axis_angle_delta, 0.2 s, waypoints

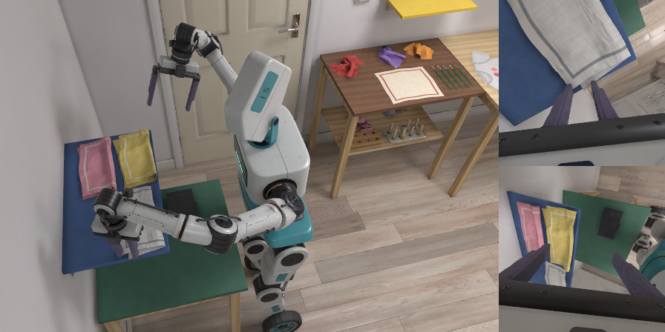R 353 -217 1331, 36 26 -90, -93 0 -37, 128. L 557 271 1200, 0 0 -100, -93 38 0, 38. Base. Camera 378 1025 2419, -16 -63 -76, -97 24 1

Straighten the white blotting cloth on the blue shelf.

right position: 0.0 0.0 0.0
left position: 0.0 0.0 -0.5; rotation: 0.14 -0.64 0.76 0.1
base: 0.0 0.0 0.0
